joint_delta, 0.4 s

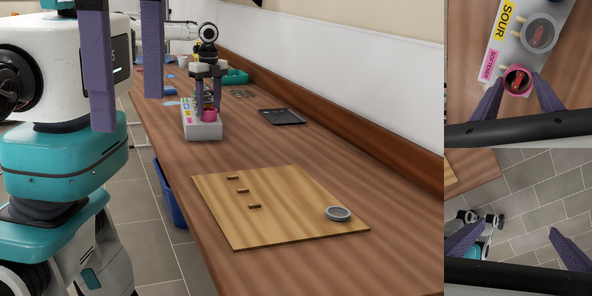R joints -10 127 38 96 -49 107 -152, 357 -362 392, 0 0 -100, 0 -100 0, 128. L joints 89 122 -90 104 90 -88 -57, 185 627 97, 0 0 -100, 63 78 0, 56. Torso joints 363. Base. Camera 575 -839 531, -21 91 -35, 97 23 1

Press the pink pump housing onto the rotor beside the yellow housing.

R500499500501500499500500 L499500499500500502500510 B500500500
